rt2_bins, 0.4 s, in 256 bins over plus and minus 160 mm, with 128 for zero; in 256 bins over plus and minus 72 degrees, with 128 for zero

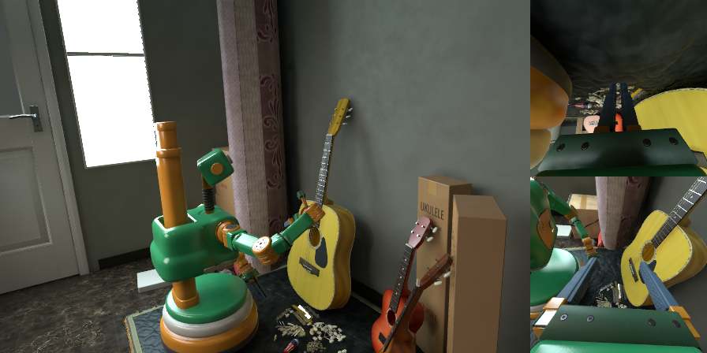R 321 -250 516, 26 86 -44, 96 -27 4, 80. L 294 41 62, 26 -60 -76, 91 42 -1, 7. Camera -372 -1288 957, 47 86 -19, 87 -49 -7

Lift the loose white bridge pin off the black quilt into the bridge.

0 128 128 128 128 128 128 0 153 114 168 130 130 154 240
